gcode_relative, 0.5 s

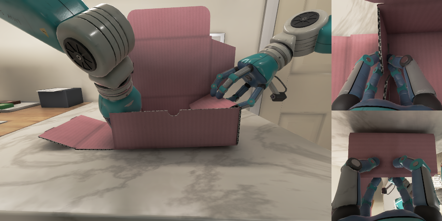R 512 -90 84, -11 75 -66, -76 36 54, 37, tips 0 -26 123, 23 0 122, 0 25 122, -24 0 122. L 495 139 20, 64 11 -76, 60 -69 40, 0, tips 0 6 123, 9 0 124, 0 -7 123, -8 0 123. Base. Head 6 15. Camera 170 9 144, 96 10 -26, 10 -99 0

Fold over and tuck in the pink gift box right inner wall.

T1 G91 G1 X0.6 Y-4.8 Z1.3 A17.1 B2.6 C-0.1 S38.7
T1 M100 (thumb) 0.0 -2.8 0.0
T1 M100 (index) 3.2 0.0 0.5
T1 M100 (middle) 0.0 1.2 0.7
T1 M100 (ring) -3.1 0.0 1.0
T2 G91 G1 X0.0 Y0.0 Z0.0 A0.0 B0.0 C0.0 S0.0
T2 M100 (ring) -0.2 0.0 -0.9
